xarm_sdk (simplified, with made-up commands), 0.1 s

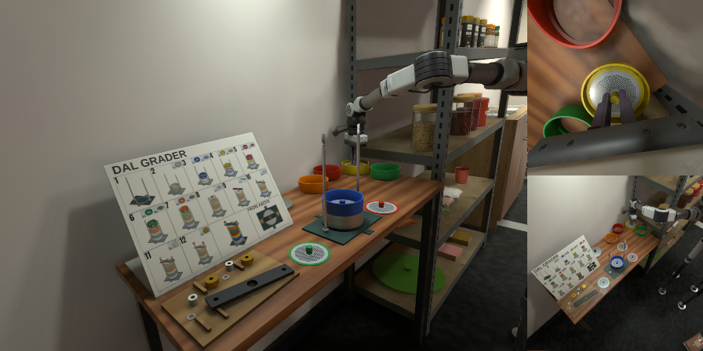R 741 194 46, 0 2 -100, 87 -49 -1, 15. Base. Camera 74 1286 407, 73 -62 -30, -67 -74 -9
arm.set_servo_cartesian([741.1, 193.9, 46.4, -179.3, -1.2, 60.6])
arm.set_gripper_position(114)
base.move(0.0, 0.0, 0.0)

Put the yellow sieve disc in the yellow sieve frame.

arm.set_servo_cartesian([741.1, 193.9, 41.4, -179.3, -1.2, 60.6])
arm.set_gripper_position(2)
